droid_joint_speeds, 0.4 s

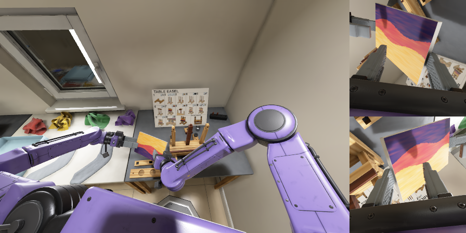R joints 104 -9 54 119 5 74 -45, 345 150 194, 58 49 -65, -24 87 44, 52. L joints 103 96 39 107 -4 -61 -54, 378 310 180, 23 -88 -42, 60 47 -65, 71. Torso joints 816. Base. Camera 125 19 788, 63 15 -76, 23 -97 0

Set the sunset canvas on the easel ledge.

[0.25, 0.04, -0.55, 0.51, -1.10, 0.57, 0.11, 0.47, 0.08, 0.50, -0.27, 0.66, -0.17, 0.59, -0.82, 0.26, -0.001, 0.000, 0.000, 0.000]
